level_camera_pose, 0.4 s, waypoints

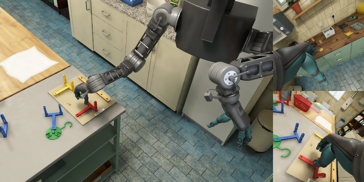R -220 1034 912, -2 100 0, -72 -2 69, 40, tips 15 20 124, 23 75 125, 7 75 125, -10 40 66. L 356 681 475, -10 99 -1, -78 -7 63, 96, tips 15 12 123, 21 -106 124, 4 -106 125, -13 -107 122. Base. Camera 1149, 6 72 70, 100 -8 0
R445758478498600500428498569040t500500500i500500500m500500500r500500500 L589670369490599499422493563096t500500500i500500500m500500500r500500500 B500500500

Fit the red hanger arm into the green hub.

R444773478501600503428499569040
